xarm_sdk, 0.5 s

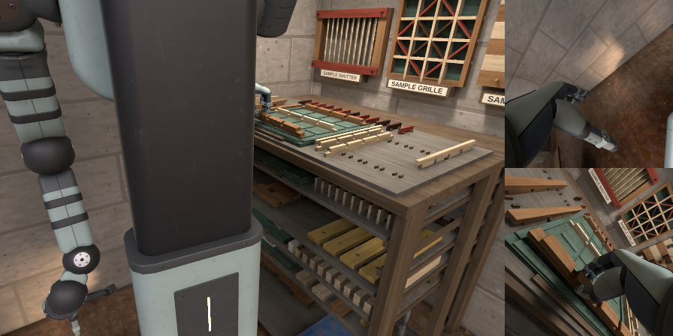R 399 -380 896, -2 -16 -99, 17 -97 16, 13, tips 11 25 105, 20 50 105, 4 49 105, -8 36 47. L 156 258 490, 7 3 -100, -90 -42 -7, 81, tips 13 10 103, 18 -89 104, 3 -89 105, -11 -90 102. Base. Camera -530 111 1150, 82 -41 -40, -44 -90 3
right.set_servo_cartesian([399.2, -380.1, 896.2, 171.1, 2.8, 9.3])
right.set_gripper_position(133)
right.move_thumb(11.5, 24.7, 104.7)
right.move_index(19.6, 50.2, 105.2)
right.move_middle(4.3, 49.5, 105.0)
right.move_ring(-8.1, 35.8, 46.8)
left.set_servo_cartesian([156.2, 257.7, 490.4, -175.7, 0.1, -65.1])
left.set_gripper_position(850)
left.move_thumb(12.6, 10.3, 103.3)
left.move_index(17.8, -89.0, 104.3)
left.move_middle(3.4, -89.5, 105.3)
left.move_ring(-10.6, -90.1, 102.1)
base.move(0.0, 0.0, 0.0)

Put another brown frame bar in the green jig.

right.set_servo_cartesian([402.7, -386.6, 890.0, 172.9, 1.9, 9.9])
right.set_gripper_position(0)
right.move_thumb(11.6, 44.8, 97.8)
right.move_index(18.6, 43.0, 102.8)
right.move_middle(4.2, 36.3, 97.9)
right.move_ring(-8.1, 35.9, 46.7)
left.set_servo_cartesian([156.3, 257.9, 490.4, -175.7, 0.2, -65.1])
base.move(0.2, 0.0, 0.0)
